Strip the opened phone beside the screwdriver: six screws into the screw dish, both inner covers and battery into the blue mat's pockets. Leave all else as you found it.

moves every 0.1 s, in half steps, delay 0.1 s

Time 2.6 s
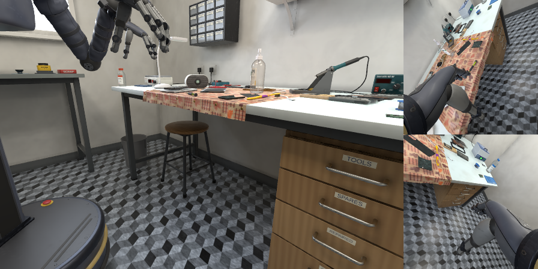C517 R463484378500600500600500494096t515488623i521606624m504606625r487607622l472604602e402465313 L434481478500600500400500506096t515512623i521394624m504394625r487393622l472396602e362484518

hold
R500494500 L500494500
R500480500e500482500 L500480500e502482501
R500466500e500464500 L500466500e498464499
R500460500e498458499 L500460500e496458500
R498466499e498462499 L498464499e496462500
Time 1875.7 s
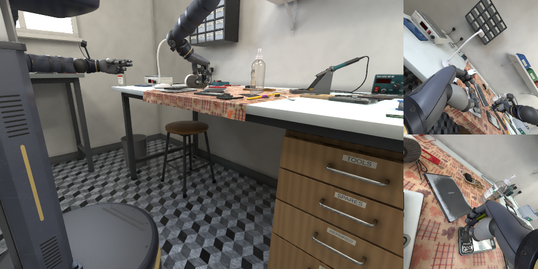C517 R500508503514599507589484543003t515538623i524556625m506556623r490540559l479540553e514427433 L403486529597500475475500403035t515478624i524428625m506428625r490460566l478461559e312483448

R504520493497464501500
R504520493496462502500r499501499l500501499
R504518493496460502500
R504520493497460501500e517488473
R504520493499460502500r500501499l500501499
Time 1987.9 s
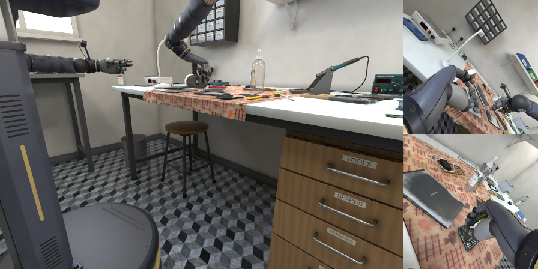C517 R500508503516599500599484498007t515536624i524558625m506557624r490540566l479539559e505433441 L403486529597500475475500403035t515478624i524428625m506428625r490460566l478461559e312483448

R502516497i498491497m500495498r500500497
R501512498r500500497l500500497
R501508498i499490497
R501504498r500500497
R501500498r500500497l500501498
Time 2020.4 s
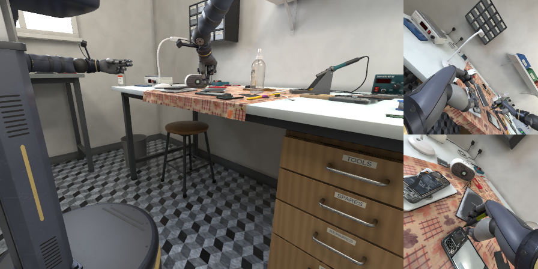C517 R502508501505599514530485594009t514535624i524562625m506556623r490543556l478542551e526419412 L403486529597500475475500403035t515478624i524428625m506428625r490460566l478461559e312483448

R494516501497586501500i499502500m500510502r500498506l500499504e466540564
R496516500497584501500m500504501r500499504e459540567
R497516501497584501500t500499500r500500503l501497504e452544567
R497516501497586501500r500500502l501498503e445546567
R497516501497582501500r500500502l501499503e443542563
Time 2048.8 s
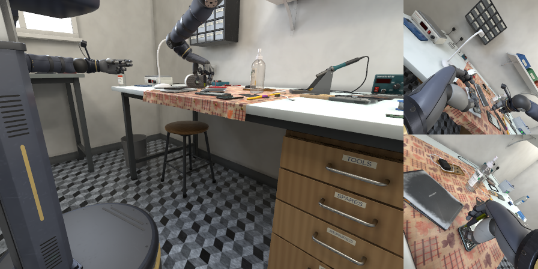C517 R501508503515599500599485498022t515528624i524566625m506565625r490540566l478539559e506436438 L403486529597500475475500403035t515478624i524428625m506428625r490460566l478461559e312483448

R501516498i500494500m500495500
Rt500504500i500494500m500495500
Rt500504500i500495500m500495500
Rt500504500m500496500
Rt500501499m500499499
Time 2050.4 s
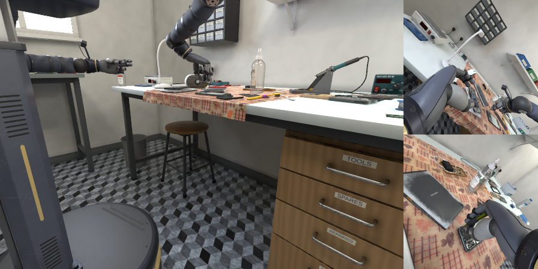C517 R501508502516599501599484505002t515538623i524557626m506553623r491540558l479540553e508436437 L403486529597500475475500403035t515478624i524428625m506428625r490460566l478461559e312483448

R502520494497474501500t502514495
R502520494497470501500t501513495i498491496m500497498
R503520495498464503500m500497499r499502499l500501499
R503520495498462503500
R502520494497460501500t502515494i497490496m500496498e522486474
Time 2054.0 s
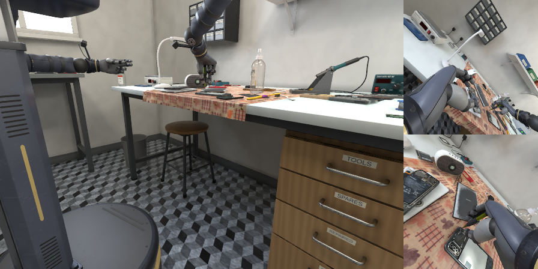C517 R502508502508599514552484584020t515530624i525566626m506563625r490542558l478541552e524425415 L403486529597500475475500403035t515478624i524428625m506428625r490460566l478461559e312483448

R497516501497584501500t500499500r500497504l501498503e452540571
R496516502497584501500i500499500r500498504l501499503e446540570
R496516502497582501500r500500502l500500502e442540565
R496516502497570501500r500500502e448534552
R497516501497552501500l500500501
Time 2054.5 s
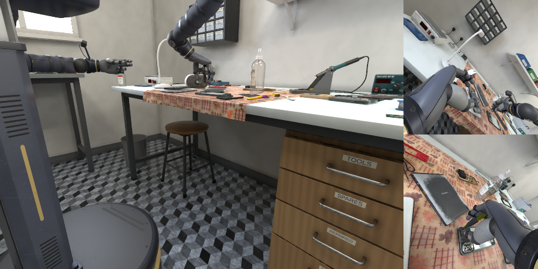C517 R502508502515599504596485522023t515528624i524566625m507566626r490539564l479538558e512434433 L403486529597500475475500403035t515478624i524428625m506428625r490460566l478461559e312483448

R500516500497528501500r500501502l500500501
R501516498l500500501
R499516497499502502500
hold
hold
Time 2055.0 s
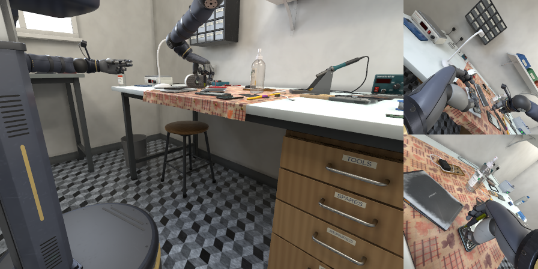C517 R501508503516599500599484498023t515528624i524566625m507566626r490540566l479539559e506437438 L403486529597500475475500403035t515478624i524428625m506428625r490460566l478461559e312483448

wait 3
Rt500503500i500495500m500494499
hold
Rt500503501i500495500m500495500
Rt500503500i500495500m500496500
Rt500503500i500495500m500496500
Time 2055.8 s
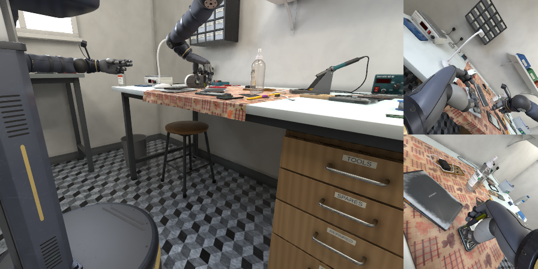C517 R501508503516599500599484497015t515531624i524561625m507561625r490540566l478539559e506437438 L403486529597500475475500403035t515478624i524428625m506428625r490460566l478461559e312483448

Rt500505500i499495500m500496500
Ri499499500
Rt500504500m500501500
Rt500503499i499496499m500498499
Rt501510496i499492497m499494497r500500497l500501498
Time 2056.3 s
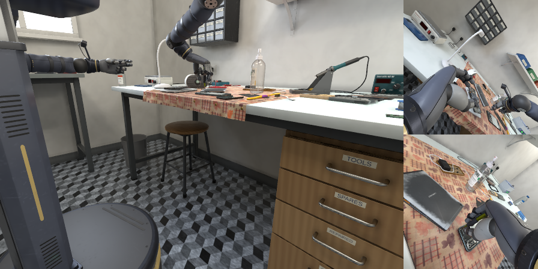C517 R501508503516599500599484497007t515536625i524558626m507557626r490540566l478539559e506437438 L403486529597500475475500403035t515478624i524428625m506428625r490460566l478461559e312483448

Rt502517493i498488496m499490495l501500497
Rt502517493r500500497l501501497
Ri498489496r500500497l501501498
R501518498m500493497r500500497l501501498
R501520498499496502500r500500497l500500498
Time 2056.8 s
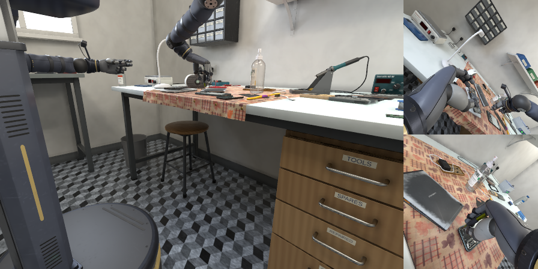C517 R501508503516599500599484497003t515538623i524557626m506555624r490540563l479540556e506437438 L403486529597500475475500403035t515478624i524428625m506428625r490460566l478461559e312483448

R499520497499492502500i497489496r500500497l500500498
R499520497499488502500
R501520498498482503500t502517494m499493497r500501497l500501498
R500520496496478502500
R500520496497474501500
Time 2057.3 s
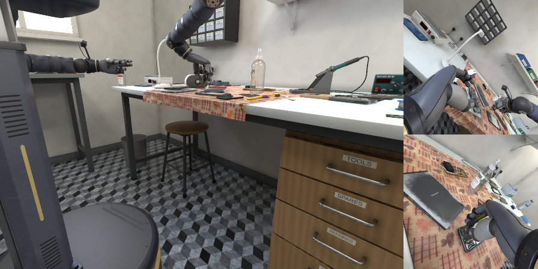C517 R502508503516599502599484506003t515538623i524556626m506554624r491540559l479540553e508436436 L403486529597500475475500403035t515478624i524428625m506428625r490460566l478461559e312483448

R500520496499470502500t502516494i498490496r499501499l500501499
R502520494499468502500t502514495m500496498l500501499e522488476
R502520494499464502500t502513495i498491497r499501499
R503520495496460502500t502512495i497492497m500497498r500501499
R503520495496460502500t501511496
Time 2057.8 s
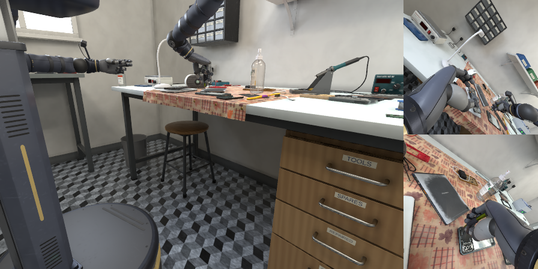C517 R501508502515599506593484534002t515538624i525556626m506552624r490542557l478542551e514433430 L403486529597500475475500403035t515478624i524428625m506428625r490460566l478461559e312483448

R502520494499460502500m500497499r500501499
R502520494499460502500t501514495i498490497m500496499e521486471
R502520494497460501500t502516494i498489496m500495498
R503520495496460502500t502517494
R503520495496460502500t501516495
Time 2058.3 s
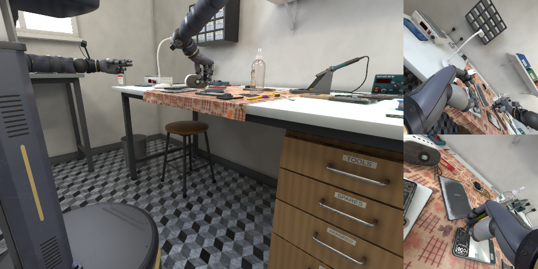C517 R502508502512599511574483566002t515538623i524556626m505552624r490543556l478542551e520428422 L403486529597500475475500403035t515478624i524428625m506428625r490460566l478461559e312483448

R503520495497460501500t501514495i498490496m500496498
R502520494499458502500t501513496i498491497
R503520495499458502500t501510497i498492498m500498499e512490474
R503520495497460501500t501509497i498494498e510484480
R503520495496462502500t501507498m500499500
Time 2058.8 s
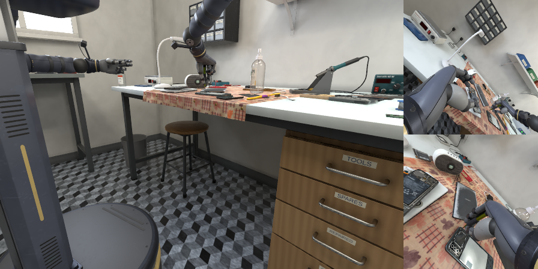C517 R502508502508599515544483588002t515538624i525556626m506552624r490543556l478542551e525424413 L403486529597500475475500403035t515478624i524428625m506428625r490460566l478461559e312483448

R503520495496462502500t501505498i498495498
R503520495497464501500t501504499m501500500r500500501l500499501
R503520495497468501500t500503499i498495499r500499502l501499502
R502520497497474501500t500505498i498494498r500499503
R502520497497478501500t500506498m500499499r500500501
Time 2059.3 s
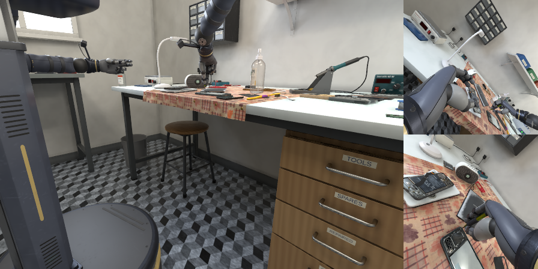C517 R502508502503599516512484598003t515537624i525557626m506553624r490542557l478541552e527419410 L403486529597500475475500403035t515478624i524428625m506428625r490460566l478461559e312483448

R502520497497480501500
R502520497497484501500t501508498i499493498m500498499l500500499
R500520496497490501500t501511497i498492497m500497499r500500499
Rt501512496i498491497m500496498r500501498
Rl500501499
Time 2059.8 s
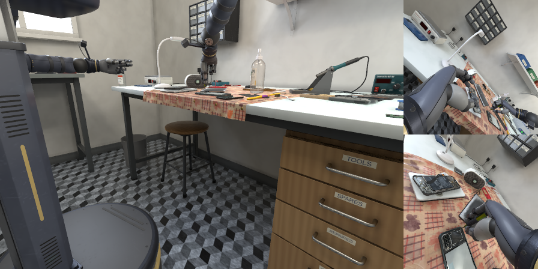C517 R503508502500599516496484599002t515537624i525557626m506553624r490542558l478541552e527416411 L403486529597500475475500403035t515478624i524428625m506428625r490460566l478461559e312483448

Rt501509497i498492497
Rt501508498i498493498m500497499
Rt501507498m500498499
R500520496t501506498
Rt501505499i498494498m500498500
Rt500503499i499497499m500499500
R499518497t500501500i500499500m500499500
R499516497496510502500t500499500i500501500m500502500
R499516497498528503500t500497500i500503500m500503500e499520497
R497516498499550502500t500496500i500504500m500505500
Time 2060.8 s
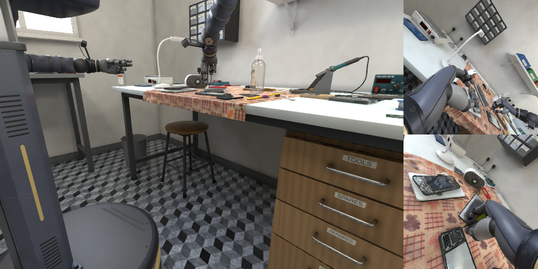C517 R503508502500599516499484599004t515536624i525558627m506553625r490543556l478542551e527416411 L403486529597500475475500403035t515478624i524428625m506428625r490460566l478461559e312483448

R494516498497570501500t500492500i500509499m500510500r500499502l500499501
R494516498497582501500t500494500i499508499m500512500r500500504l501497503e480550535
R496516500498586499500i499504499m500508501r500499504l500499503e470540557
R496516500498586499500m500503501l501498503e462540566
R497516501497584501500r500497504l500499505e456542569
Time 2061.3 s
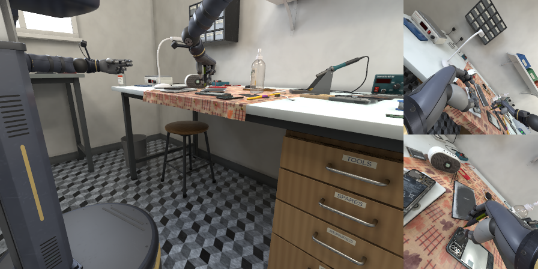C517 R502508502509599513559484579023t515529624i524567626m506566625r490542560l478540554e523426417 L403486529597500475475500403035t515478624i524428625m506428625r490460566l478461559e312483448

R496516502497584501500r500498504e448542569
R496516502497586501500r500499505l500501503e441542569
R496516502497576501500r500500502l501500502e443540559
R496516502497560501500r500500502e452532545
R498516499497540501500i500499500e466520530
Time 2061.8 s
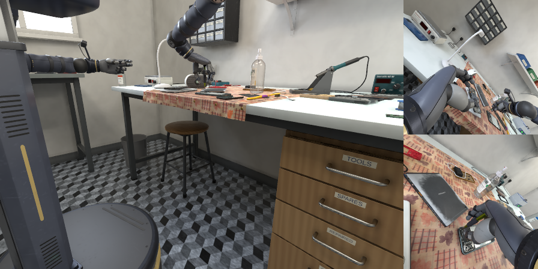C517 R502508503515599503598485516023t515528624i524566626m506566625r490540565l479539559e510435434 L403486529597500476476500403035t515478624i524428625m506428625r490460566l478461559e312483448

R499516497497518501500
hold
R501516498
R501516498499500502500
hold
hold
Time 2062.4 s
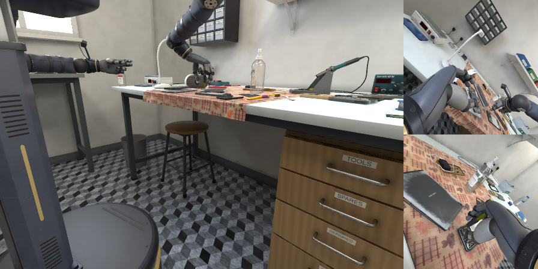C517 R501508503516599500599484498022t515528624i524565626m506566625r490540566l479539560e506437438 L403486529597500475475500403035t515478624i524428625m506428625r490460566l478461559e312483448

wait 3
Rt500504500i500495500m500496500
Rm500495500
Rt500504500i500494500m500495500
Rt500504500i500494500m500495500
Rt500504500m500495500
Rt500504500m500495500
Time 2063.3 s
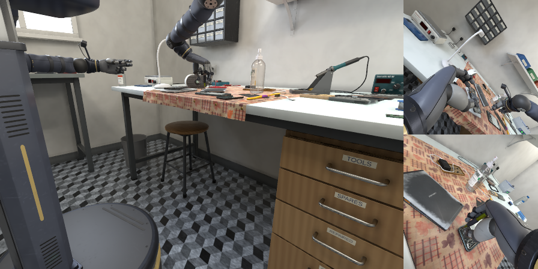C517 R501508503516599500599484498012t515533624i524559626m506560625r490540566l479539560e506437438 L403486529597500475475500403035t515478624i524428625m506428625r490460566l478461559e312483448

Rt500501500m500499500
Rt501505498i499495498m500498498r500500499l500501499
Rt501512496i498492497m500495497r500500497l500500498
Rt502518493i497489496m499491496l501500497
Rr500500497l501500497
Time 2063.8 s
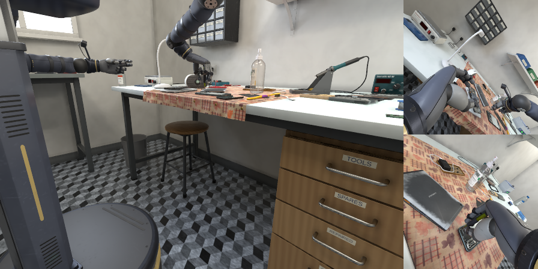C517 R501508503516599500599484498005t515537624i524556626m506557625r490540564l479539559e506437438 L403486529597500475475500403035t515478624i524428625m506428625r490460566l478461559e312483448

R499518497i498489496r500500497
Rt502517493i498488495r500500497l500500497
R502520497499496502500t502517494r500500497
R502520497499490502500i497488496r500500497l500500498
R500518496499484502500i497489496m500494497r500501497l500501498
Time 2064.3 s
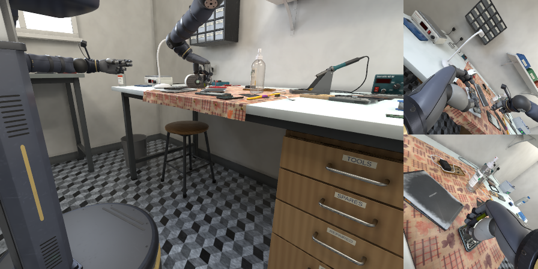C517 R501508503516599501599484500002t515538623i525555625m505554624r491540560l479539554e507437437 L403486529597500475475500403035t515478624i524428625m506428625r490460566l478461559e312483448

R500520496497480501500
R502520494497476501500t502515494i497490496m501495497l500501498
R502520494498472503500t502513495i497492497m501496498r499501499
R502520494498468503500t502512496r499501499l500501499
R502520494497466501500t502511496m500496498l500501499
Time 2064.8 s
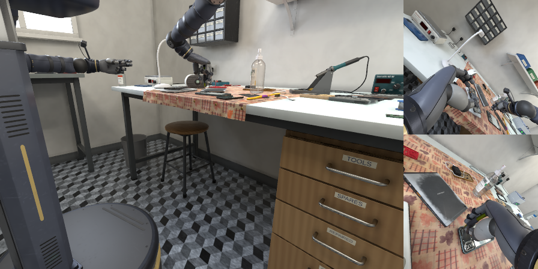C517 R501508502515599504596484521002t515538624i525556626m506554624r490541557l479540552e511435433 L403486529597500475475500403035t515478624i524428625m506428625r490460566l478461559e312483448

R503520495497462501500i498492497r500501499e522490474
R503520495497460501500t501511496l500501499e525482473
R502520494499460502500r500502499
R503520495498460503500
R504520493496460502500t502513496i497491497
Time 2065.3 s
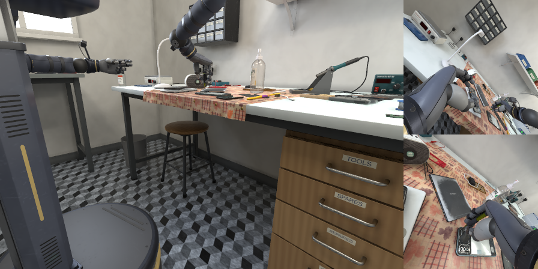C517 R502508502514599509583484554002t515538624i525556626m506554624r490543556l478542551e517431426 L403486529597500475475500403035t515478624i524428625m506428625r490460566l478461559e312483448

R503520495497460501500t502513495
R503520495497460501500m500495498
R504520493497460501500m500496498e517486470
R504520493497460501500t502512496
R503520495497460501500
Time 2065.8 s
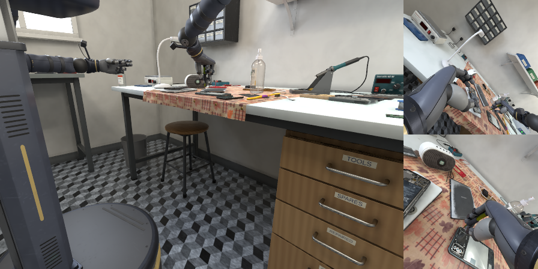C517 R502508502510599513557484581002t515538623i524556626m506554624r490543556l478542550e523426417 L403486529597500475475500403035t515478624i524428625m506428625r490460566l478461559e312483448

R503520495496460502500
R503520495496460502500
R503520495499460502500e508484484
R503520495499464502500e506488487
R505520496497468501500t501511496e502492497
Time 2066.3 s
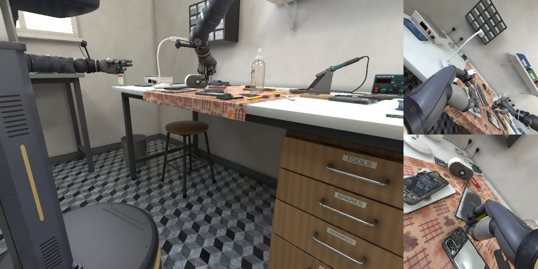C517 R502508502504599516523484596002t515538624i524556626m506554624r490543556l478542550e526422411 L403486529597500475475500403035t515478624i524428625m506428625r490460566l478461559e312483448

R503520495497470501500i498491497m500497499
R503520495497474501500
R503520495497480501500
R502520497497484501500
R502520497497486501500
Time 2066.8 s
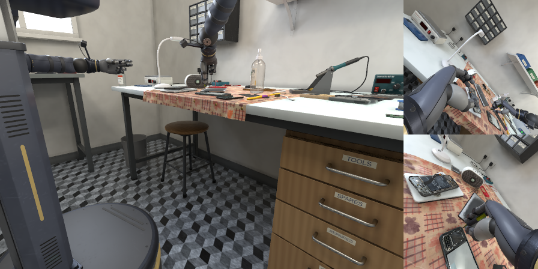C517 R503508501501599516500484599002t515538623i525556626m506554624r490543556l478542550e527417410 L403486529597500475475500403035t515478624i524428625m506428625r490460566l478461559e312483448

hold
R502520497t501510497i498492497
hold
hold
R502518497t500505498i499496498m500498499
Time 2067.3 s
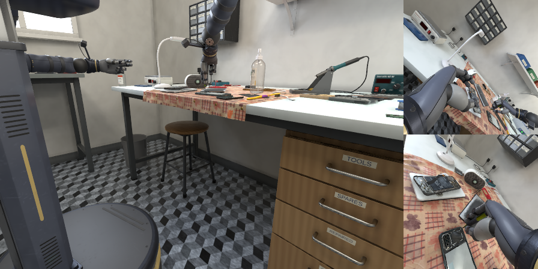C517 R503508502500599516496484599002t515538624i525556626m506554624r490543556l478542550e527416410 L403486529597500475475500403035t515478624i524428625m506428625r490460566l478461559e312483448

R501516498497502501500t500500499i499500500m500499500
R499516497497518501500t500498500i500502500m500502500
R498516496497540501500t500498500i500503500m500503500
R497516498497562501500t500497500i500503500m500505500e493544507
R496516500497578501500t500492500i500509499m500509500r500499502l500499501e484544528
R496516500497584501500t500494500i499508499m500509500r500496504l501498505e475546546
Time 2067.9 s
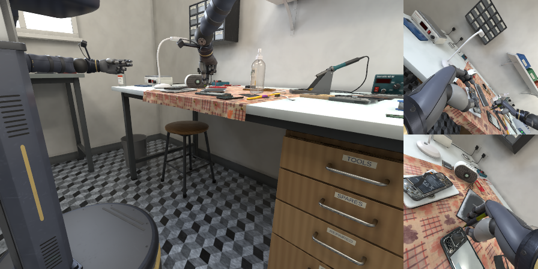C517 R503508502504599515523484596009t515535624i525560626m506557624r490543556l478542550e527421410 L403486529597500475475500403035t515478624i524428625m506428625r490460566l478461559e312483448

R496516500498584499500t500496501i499505500m500506501r500499505l500499504e467544559
R496516500498584499500t500498501i499501500r500499503l501499506e458542568
R497516501497586501500r500501504e452540571
R496516502497586501500l501499504e446540570
R496516502497582501500r500501503e442542565
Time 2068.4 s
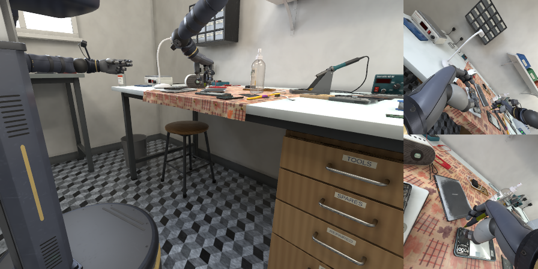C517 R502508502513599508585484550023t515528625i524566625m506566625r490541561l479540557e518431425 L403486529597500475475500403035t515478624i524428625m506428625r490460566l478461559e312483448

R496516502497568501500r500500502e448536552
R497516501497552501500e457526537
R498516499497530501500r500499501
Rr500499501
hold
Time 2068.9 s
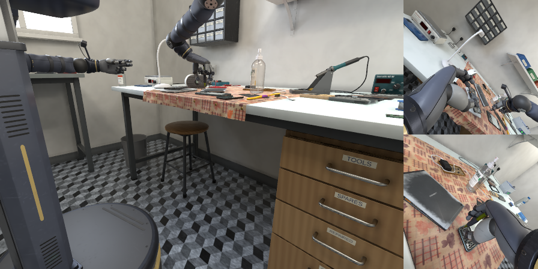C517 R501508503515599500599485498023t515528625i524566625m506566625r490541565l479539559e506438437 L403486529597500475475500403035t515478624i524428625m506428625r490460566l478461559e312483448

hold
Rr500500501
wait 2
R502516497
R504516498t500505500i500496500m500496500
Rt500506500i500495500m500495500
Ri500495500m500495500
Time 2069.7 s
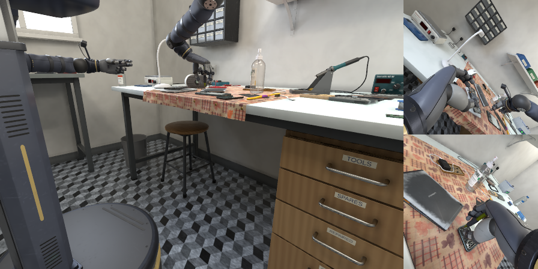C517 R502508503516599500599484498019t515530625i524564625m506564625r490540566l479539559e506438437 L403486529597500475475500403035t515478624i524428625m506428625r490460566l478461559e312483448

Rt500505500i500495500m500495500
Rt500505500i500495500m500495500
Rt500501500i500499500m500499500
Rt501506498i499497499m500497499r500500499
Rt502514495i499494498m500494497r500500497l500500498
Rt502520492i498490496m499491495
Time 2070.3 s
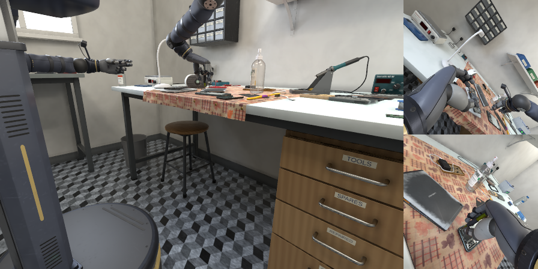C517 R502508503516599500599484498008t515536625i524559626m506558625r490540566l479539559e506438437 L403486529597500475475500403035t515478624i524428625m506428625r490460566l478461559e312483448

Rt502518493r500500497l501500497
Rt502518493i498490496m500493497r500500497
R501518498m500495498r500500497l501501498
Rr500500497l500500498
R502520497499494502500r500500497l500500498
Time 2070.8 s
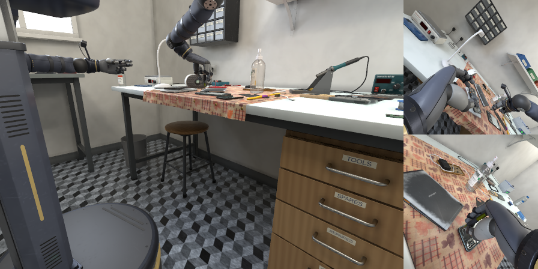C517 R501508503516599500599484498003t515538624i524558625m506554624r490540561l479540556e506438438 L403486529597500475475500403035t515478624i524428625m506428625r490460566l478461559e312483448

R502520497499490502500
R500518496499486502500t502518493i498491497m500494497r500501497l500501498
R500520496499480502500
R503520495499476502500
R503518495499472502500r499501499l500501499
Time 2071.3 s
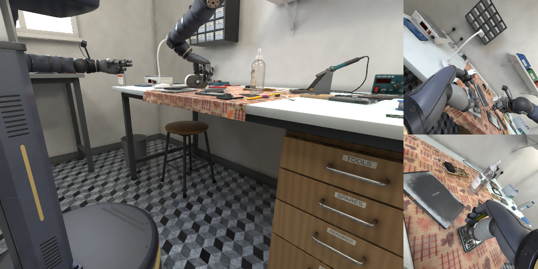C517 R501508503516599502598484508003t515538624i524558625m506554624r491541558l479540553e509437435 L403486529597500475475500403035t515478624i524428625m506428625r490460566l478461559e312483448

R502520494497468501500
R502520494497466501500e521488478
R503520495499464502500r500501499l500501499
R503520495497460501500
R503518495496460502500
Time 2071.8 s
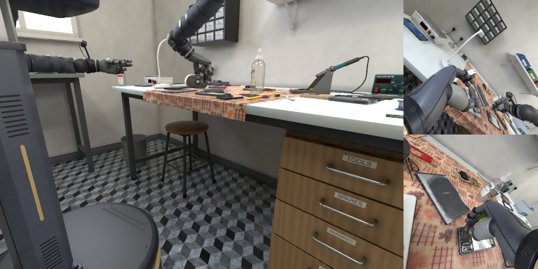C517 R502508502515599507591484537003t515538624i524558625m506554624r490542557l478542552e515433429 L403486529597500475475500403035t515478624i524428625m506428625r490460566l478461559e312483448

R504520493496460502500
R504520493499460502500e523488465
R504520493499460502500e521486468
R503520495497460501500e518490469
R503520495497460501500e516488472
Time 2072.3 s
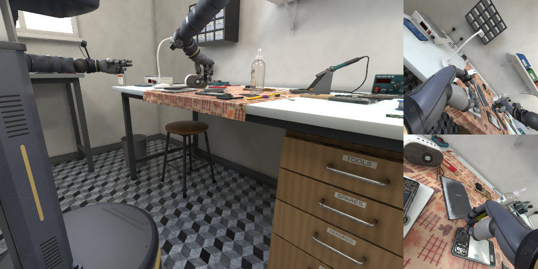C517 R502508502511599512571484568003t515538624i524558625m506554624r490542556l478542551e521429420 L403486529597500475475500403035t515478624i524428625m506428625r490460566l478461559e312483448

R503520495497460501500e515490469
R503520495497458501500e514490471
R506520494497460501500
R505520496497460501500
R505520496497462501500
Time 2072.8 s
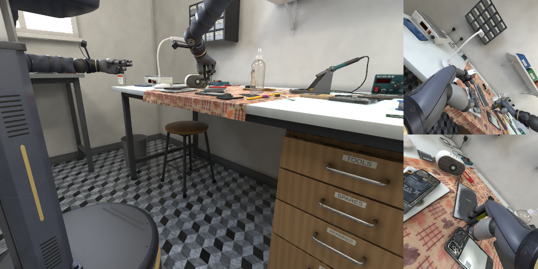C517 R502508502507599515541484590003t515538624i524558625m506554624r490542556l478542551e525424412 L403486529597500475475500403035t515478624i524428625m506428625r490460566l478461559e312483448

R506520494497464501500
R505520496497466501500
R505520496497470501500
R505520496497476501500
R505520496496480502500
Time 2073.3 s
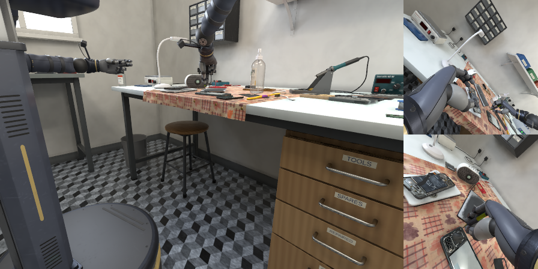C517 R502508501502599516509484598003t515538624i524558625m506554624r490542556l478542551e527420409 L403486529597500475475500403035t515478624i524428625m506428625r490460566l478461559e312483448

R504520498497484501500
R502520497497488501500
R503518495497492501500
hold
hold
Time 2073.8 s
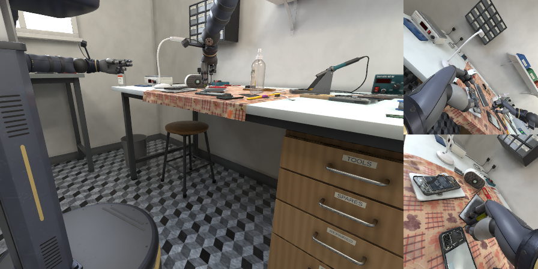C517 R503508501500599516496484599003t515539624i524558625m506554624r490542556l478542551e527416410 L403486529597500475475500403035t515478624i524428625m506428625r490460566l478461559e312483448

R502518497t501513495i498493497m500495498r500501500
R501516498497504501500t500505498i499497499m500498499r500501500
R501516498497520501500t500499500i500501500m500501500r500499500e499518497
R499516497497540501500t500498500i500502500m500502500r500499500e498534496
R497516498497562501500t500497500i500503500m500503500e493542507
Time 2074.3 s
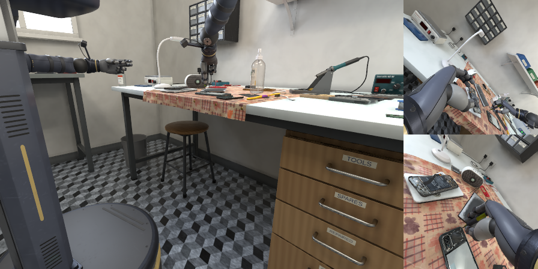C517 R503508502501599516506484599006t515537624i524559626m506556624r490542556l478542551e527417410 L403486529597500475475500403035t515478624i524428625m506428625r490460566l478461559e312483448

R497516498498578499500t500496500i500504500m500504500e485550524
R496516500498584499500t500493500i500506500m500509500r500500503l500498503e476548544
R496516500497584501500i500504500m500507501r500499503l500499503e467544559
R494516501497584501500t500495500r500499507l501498505e458542568
R496516502498586499500l500499502e451540573
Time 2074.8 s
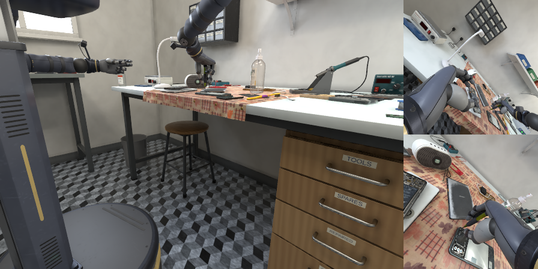C517 R502508502511599511570485569020t515530624i524566625m506565625r490541559l478541553e523428417 L403486529597500475475500403035t515478624i524428625m506428625r490460566l478461559e312483448

R497516501497586501500l500500502e445542571
R496516502497582501500r500500502l501499503e442540565
R496516502497568501500r500500502
R497516501497552501500l501499503
R498516499497530501500r500500502
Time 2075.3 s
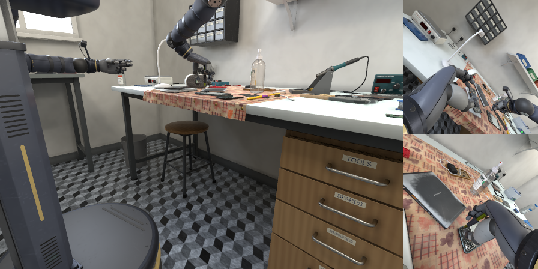C517 R502508503515599501599485506022t515528624i524566625m506565625r490541565l479539558e509437434 L403486529597500475476500403035t515478624i524428625m506428625r490460566l478461559e312483448

Rl500500501
hold
hold
R501516498
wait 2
Rt500503501i500495500m500497501
Rm500496501
